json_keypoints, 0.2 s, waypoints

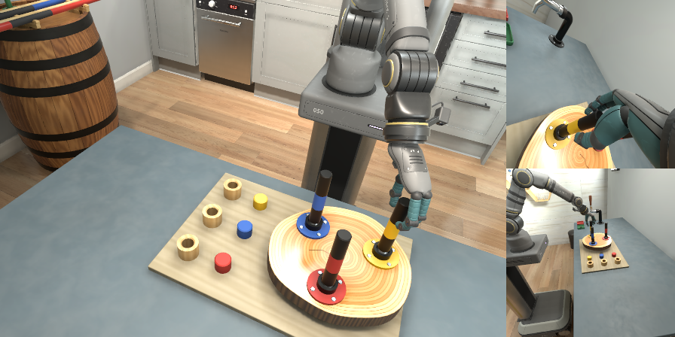R 536 194 168, 0 -2 -100, 88 48 -1, 33, tips 13 16 104, 20 62 105, 5 62 105. Base. Camera 1002 128 577, -71 -30 -64, -43 90 6
{"arm": {"points": [536.4, 196.6, 288.2, 512.4, 181.1, 168.6, 559.3, 206.7, 167.8], "thumb": [12.7, 16.2, 104.4], "index": [19.7, 62.1, 105.4], "middle": [5.2, 62.3, 105.0]}, "base": [0.0, 0.0, 0.000]}

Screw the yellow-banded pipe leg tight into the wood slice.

{"arm": {"points": [537.6, 194.2, 291.8, 524.3, 170.4, 171.9, 551.0, 217.0, 171.7], "thumb": [12.6, 15.9, 104.4], "index": [19.6, 61.6, 105.5], "middle": [5.2, 61.6, 105.2]}}
